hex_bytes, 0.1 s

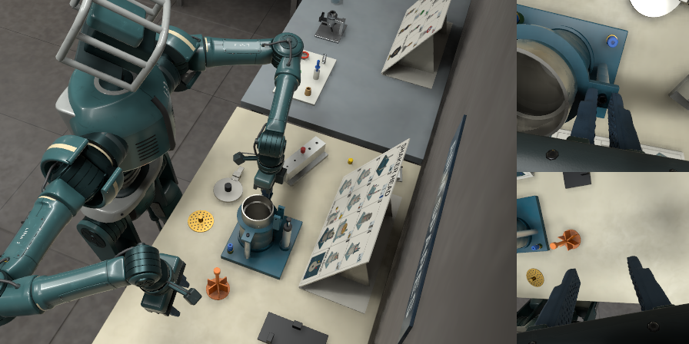R -133 1125 517, 22 96 15, -25 20 -95, 53. L 68 1290 916, -1 100 0, 38 0 93, 14. Base. Camera 2294, 3 79 61, 100 -3 0

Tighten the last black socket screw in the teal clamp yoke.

800800800800800800847800800800800800800FFF800800800
